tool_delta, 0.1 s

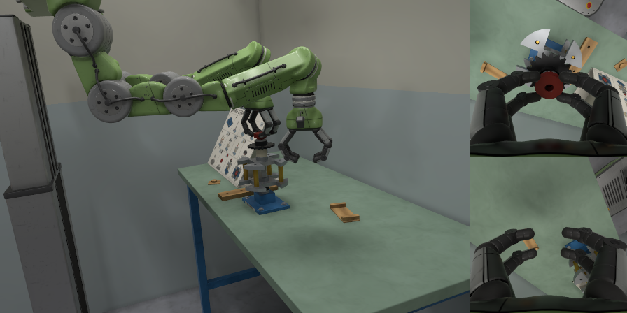R 168 281 985, 0 100 0, -96 0 27, 38, tips 18 -27 131, 18 27 131, -18 27 131, -18 -27 131. L 63 250 1210, 0 100 0, -66 0 75, 26, tips 18 22 131, 18 -20 131, -18 -19 130, -18 20 131. Base. Camera 485, -2 25 97, 100 8 0

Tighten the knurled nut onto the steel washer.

R500500500500500500501t500500500i500500500m500500500r500500500 L500500500500500558485t501494497i500510495m500509496r500489495 B500500500
